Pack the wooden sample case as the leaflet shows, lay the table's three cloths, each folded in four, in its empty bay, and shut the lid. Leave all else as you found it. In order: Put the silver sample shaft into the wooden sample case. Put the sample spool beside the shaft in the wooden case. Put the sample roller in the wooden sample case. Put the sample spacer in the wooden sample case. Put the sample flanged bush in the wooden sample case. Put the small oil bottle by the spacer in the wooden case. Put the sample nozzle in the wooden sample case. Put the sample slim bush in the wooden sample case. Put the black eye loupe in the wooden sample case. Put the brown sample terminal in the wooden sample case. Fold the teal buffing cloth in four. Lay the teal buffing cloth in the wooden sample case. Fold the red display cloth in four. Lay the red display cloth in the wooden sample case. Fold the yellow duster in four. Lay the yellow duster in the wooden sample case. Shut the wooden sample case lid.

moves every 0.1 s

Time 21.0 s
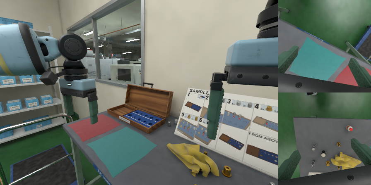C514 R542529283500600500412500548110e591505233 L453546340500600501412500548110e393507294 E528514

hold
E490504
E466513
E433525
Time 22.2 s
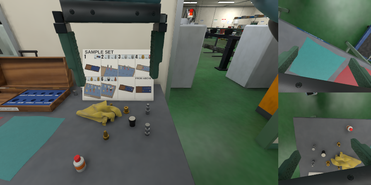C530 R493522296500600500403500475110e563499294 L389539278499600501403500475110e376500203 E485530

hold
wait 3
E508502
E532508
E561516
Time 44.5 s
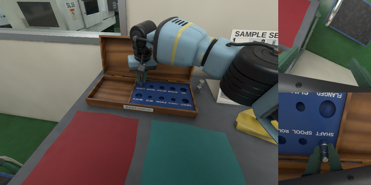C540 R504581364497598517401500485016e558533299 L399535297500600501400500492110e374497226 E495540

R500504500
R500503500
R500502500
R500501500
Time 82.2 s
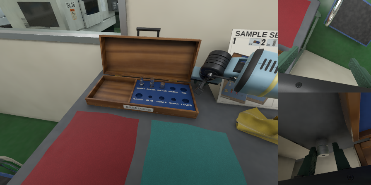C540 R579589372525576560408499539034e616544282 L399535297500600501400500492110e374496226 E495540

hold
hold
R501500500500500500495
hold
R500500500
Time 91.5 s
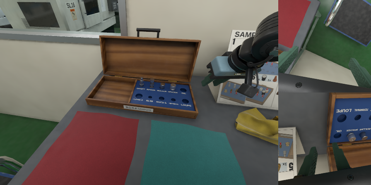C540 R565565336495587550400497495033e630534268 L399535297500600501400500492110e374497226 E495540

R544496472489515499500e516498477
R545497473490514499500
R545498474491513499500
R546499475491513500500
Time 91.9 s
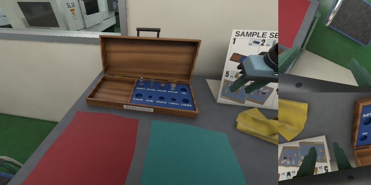C540 R586563323506593535402499517036e637534257 L399535297500600501400500492110e374497226 E495540

R546501477493511501500
R546502479495510501500
R546503480495509501500
R547503481495509501500
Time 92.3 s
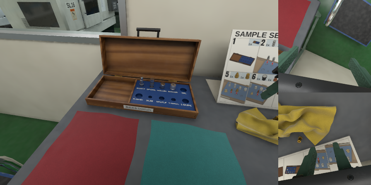C540 R603564315508596528405499530036e643538244 L399535297500600501400500492110e374497226 E495540

R547504482496509501500
R547505482496509501500
R548505482496508501500
R547505483496508501500
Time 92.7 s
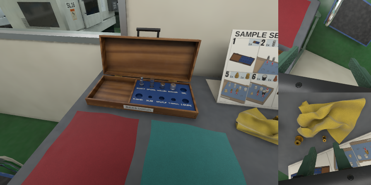C540 R626566306509598520410499543036e647542231 L399535297500600501400500492110e374497226 E495540

R545505483496509501500
R542506484496508501500
R534511488497505500500
R525515492
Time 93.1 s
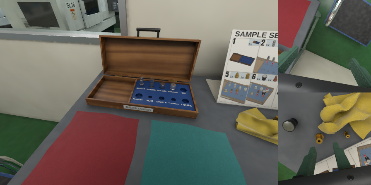C540 R642570300509599515414500551036e648544223 L399535297500600501400500492110e374497226 E495540

R516515496500501500500
R510511498e500505495 Le500500501
R504506499
hold
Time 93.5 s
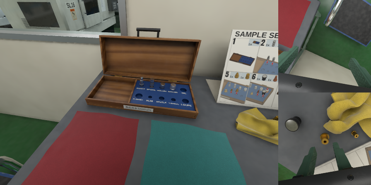C540 R645574299508599515414500552036e648546220 L399535297499600501400500492110e374497226 E495540

hold
hold
R502504503
R503510505
R504517508
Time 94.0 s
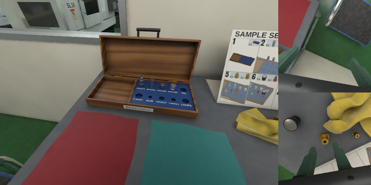C540 R646576300509599515414500552036e648546220 L399535297500600501400500492110e374497226 E495540

R505522509500500499500
R504525507
R502525504
R501521501
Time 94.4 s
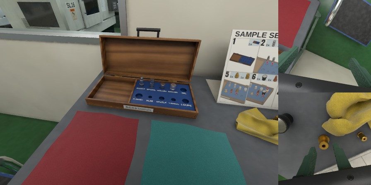C540 R648586303509598515415500552036e648546220 L399535297500600501400500492110e374497226 E495540

R500514500
R500507500
hold
hold
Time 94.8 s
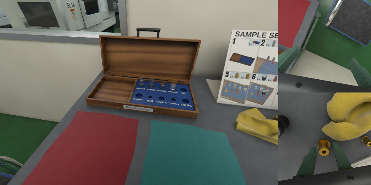C540 R648590303509598515415500552036e648547220 L399535297500600501400500492110e374497226 E495540

hold
R500500500500500500494
hold
R500500500500500500494
hold
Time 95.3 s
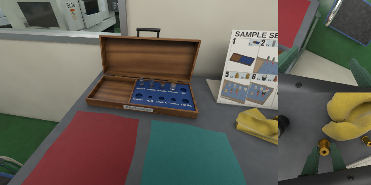C540 R648590303509598515415500552024e648547220 L399535297500600501400500492110e374497226 E495540

R500500500500500500494
hold
R500500500500500500494
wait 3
R500494500
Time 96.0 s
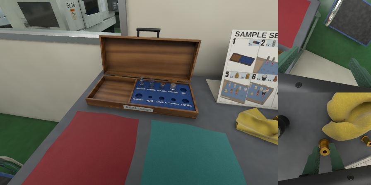C540 R648590303509598515415500552021e648547220 L399535297500600501400500492110e374497226 E495540

R500487500
R499479500
R499472500
R498464500
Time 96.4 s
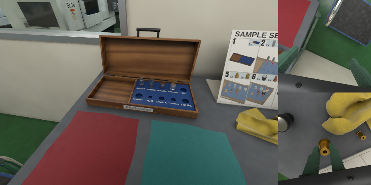C540 R647582303510598515415500552021e648546221 L399535297500600501400500492110e374497226 E495540

R496460501
R487464503499499501500
R477472505499498501500
R467482507500496500500
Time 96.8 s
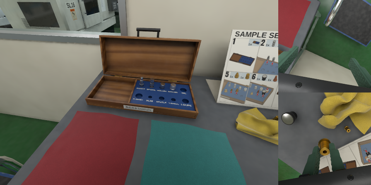C540 R642567304509599514414500551021e647543227 L399535297499600501400500492110e374497226 E495540

R458490508500495500500
R452496509500494500500
R450498510500494500500
R450499510500494500500e494491522 Le500500501
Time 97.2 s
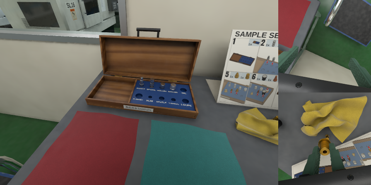C540 R623564308508598515410501543021e646541236 L399535297499600501400500492110e374497226 E495540

R449499509500494501500
R449497509501494501500
R449499510500494501500
R450499511500494501500
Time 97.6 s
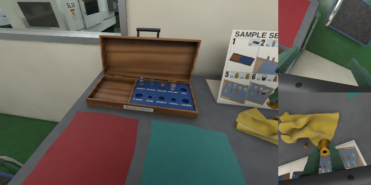C540 R601563312506598516406500535021e642537247 L399535297499600501400500492110e374497226 E495540

R450499511500494500500e484487531
R450499511500494500500
R450498512500494501500
R451500513500495501500
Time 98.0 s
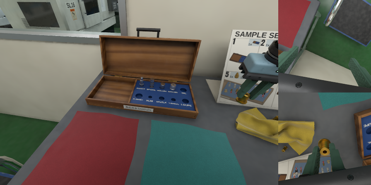C540 R580563317505599516404500527021e633532262 L399535297499600501400499492110e374497226 E495540

R451500513500495500500
R451501514500495500500e470489532
R451501515501495501500
R452501516501496501500
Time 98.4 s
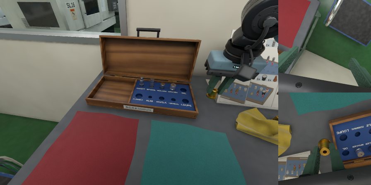C540 R559563323503599516402500520021e621528276 L399535297499600501400499492110e374497226 E495540

R453501516500496500500
R452501517500496500500
R452502517500495500500
R452502517501495501500
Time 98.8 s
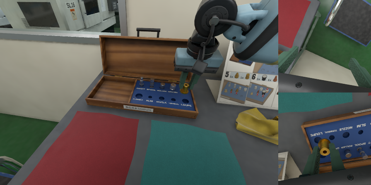C540 R539564331503599516401501514021e604526288 L399535297499600501400499492110e374497226 E495540

R452502517501496501500e458496518
R452502517501496500500e456494515
R452502517500496500500
R453502517500496500500
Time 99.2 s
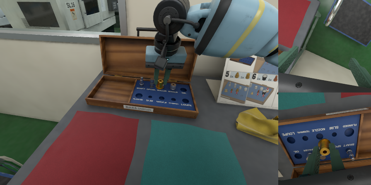C540 R518564338502599516400500508021e584524295 L399535297499600501400499492110e374497226 E495540

R456504516501496500500
R465513513501496500500
R475522510
R487527507
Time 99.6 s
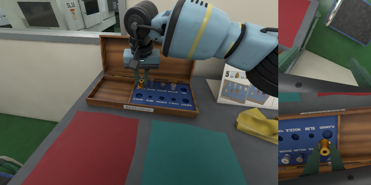C540 R503569344501599517400501503021e568527298 L399535297499600501400500492110e374497226 E495540

R495528504500499501500
R499522502
R500516501
R500507501
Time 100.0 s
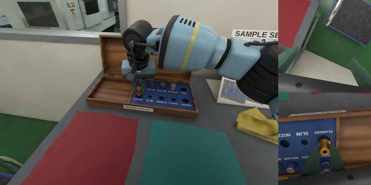C540 R501579346500599517400500502021e568532299 L399535297499600501400500492110e374497226 E495540

R500503500
R500500500
hold
hold
R500500499
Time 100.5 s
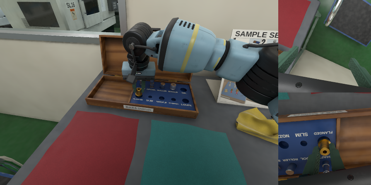C540 R501580346500599517400500502021e568533299 L399535297500600501400500492110e374497226 E495540

R500501499
R501502499
R501502499
hold
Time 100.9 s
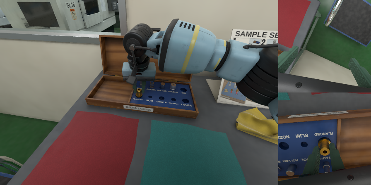C540 R501581345500599517400500502021e568533299 L399535297500600501400500492110e374497226 E495540

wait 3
R499501499
hold
R500502499
R500503500
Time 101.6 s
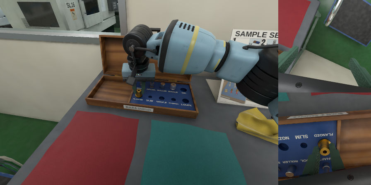C540 R501581345500599517400500502021e568533299 L399535297500600501400500492110e374497226 E495540

R500503500
R500504500
R500504500
R500504500
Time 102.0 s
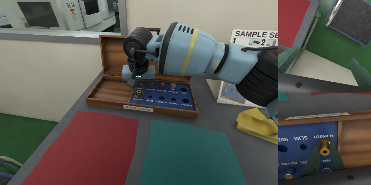C540 R501583345500599517400500502021e568534300 L399535297500600501400500492110e374497226 E495540

R500503500
R500503500
R500502500
R500501500
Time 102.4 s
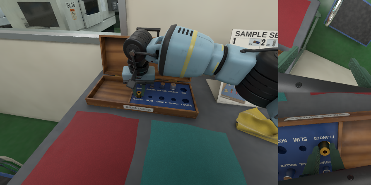C540 R501584345500599517400500502021e568535300 L399535297500600501400500492110e374497226 E495540

R500501500
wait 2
R500502500500500500510
R500502500500500500506
hold
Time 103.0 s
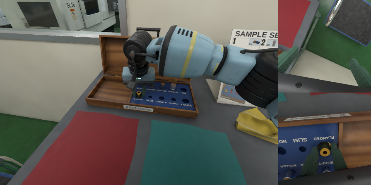C540 R501585345500599517400500502027e568535300 L399535297500600501400500492110e374497226 E495540

hold
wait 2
R500494500
R500488500
R500480500
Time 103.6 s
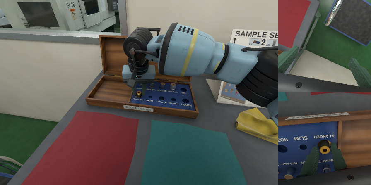C540 R501583345500599517400500502027e568534299 L399535297500600501400500492110e374497226 E495540

R501474499
R505469498
R511469496500501500503
R522475492499502500500
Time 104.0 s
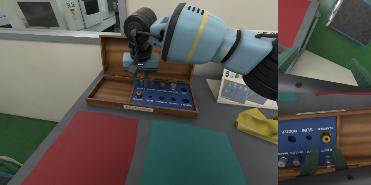C540 R503571344500599517400500502029e570528298 L399535297500600501400500492110e374497226 E495540

R533484488499503500500
R540491485499503500500e541494492
R543494483499503500503e543496490
R545494482498504500500e543499488
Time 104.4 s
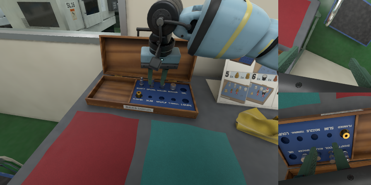C540 R519565338501599516400499507033e586525295 L399535297500600501400500492110e374497226 E495540

R545495482498504500500e543500485
R545496483498503499500e539500484
R545495483498503499503e539500481
R545494483498504500500
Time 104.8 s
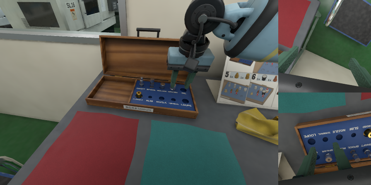C540 R536564331501599514401500511036e604526288 L399535297500600501400500492110e374497226 E495540

R545495482498504500500
R543495483498503500500
R541495484498503500503
R535496486499503500500
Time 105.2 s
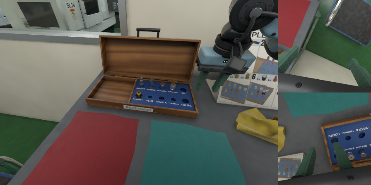C540 R557561322501599511401499517039e619528278 L399535297500600501400500492110e374497226 E495540

R529497489499502499500
R521497492499502499500
R514498495
R507499497
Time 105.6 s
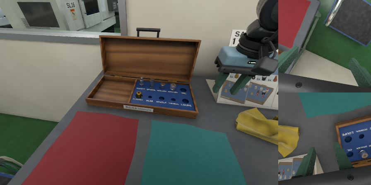C540 R567560319502599511402500520039e625529272 L399535297500600501400500492110e374497226 E495540

hold
hold
hold
B496502500
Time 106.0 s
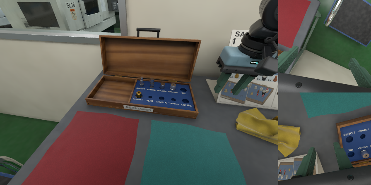C540 R567560318503599510402500520039e626529271 L399535297500600501400500492110e374497226 E495540

B485508500
B472516500
B464522500
B464522500
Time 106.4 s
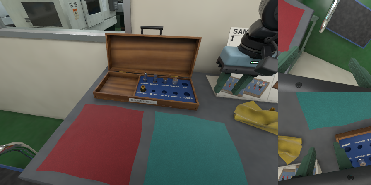C540 R567560318502599510402500520039e625529272 L399535297499600501400499492110e374497226 E495540

B473516500
B488507500
hold
hold
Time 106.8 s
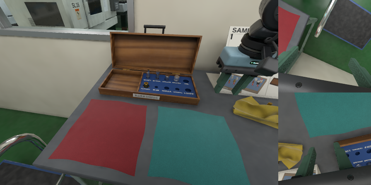C540 R567560318503599510402500520039e625529271 L399535297500600501400500492110e373497226 E495540

hold
hold
hold
hold
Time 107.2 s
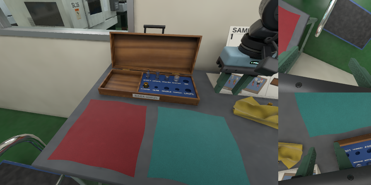C540 R567560318503599510402500520039e626529272 L399535297500600501400500492110e374497226 E495540

hold
R500500500
hold
R501500499
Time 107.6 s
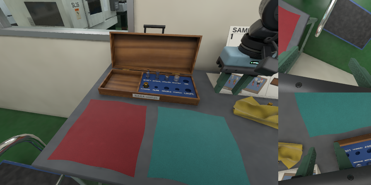C540 R567560318503599510402500520039e626529271 L399535297500600501400500492110e374497226 E495540

R504500496
R508500492500500500503
R515500487499500500500
R521500482
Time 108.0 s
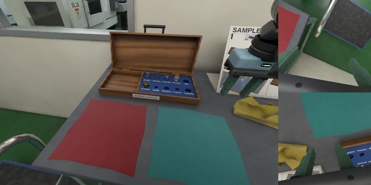C540 R571560315503599510402501520042e629530268 L399535297500600501400500492110e374497226 E495540

R527500475499500500500
R532499470499500501500
R535500468498500501500
R536500467498500500504
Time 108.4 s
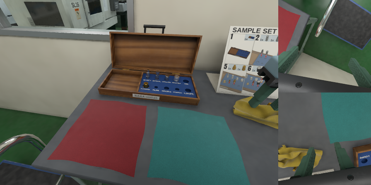C540 R585560301501600508402500520042e638534254 L399535297500600501400500492110e374497226 E495540

R536500467498500500500
R535501466498500500500
R534503464498500500500
R532504463498500500500
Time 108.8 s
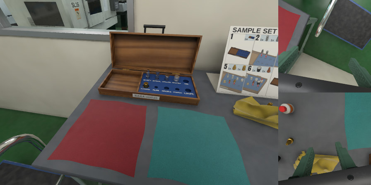C540 R598561288501600507402500520046e646540235 L399535297500600501400500492110e374497226 E495540

R528506462
R526509461498500500500
R523511460
R520512461
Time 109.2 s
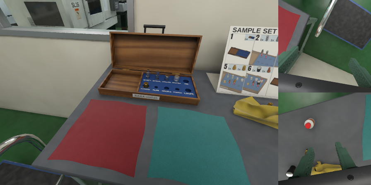C540 R610565269501600505402500519046e648546214 L399535297500600501400500492110e374497226 E495540

R516511466e495506452 Le500500500
R513509473499500500500e493499456
R509506480e493496468
R506504487e494496479
